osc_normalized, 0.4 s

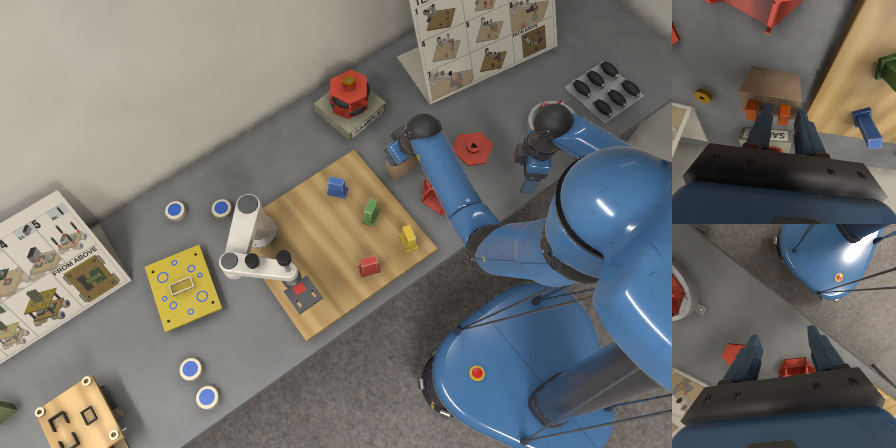R 341 -89 134, 0 0 -100, -75 66 0, 64. L 587 103 86, 34 0 -94, 0 100 0, 32. Base. Camera 4 615 1400, 36 -19 -91, -57 -82 -5

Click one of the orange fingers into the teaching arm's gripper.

[0.000, 0.000, 0.000, 0.000, 0.000, 0.000, -0.36, 0.000, 0.000, 0.000, 0.000, 0.000, 0.000, 1.00, 0.000, 0.000, 0.000]
